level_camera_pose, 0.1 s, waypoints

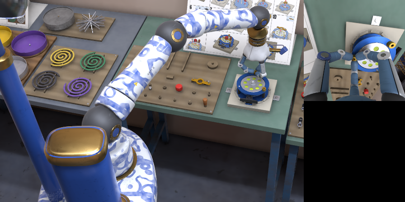R 246 1266 1342, 1 100 1, -67 1 -74, 10, tips 0 -13 131, 11 5 132, -11 7 132. Base. Camera 1317, -7 71 70, 99 10 0
R561816586501600501433501426010t500500500i500500500m500500500 B500500500

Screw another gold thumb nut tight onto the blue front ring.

R561816585501600500483500401015t500497500i501501500m498501500 B501500500
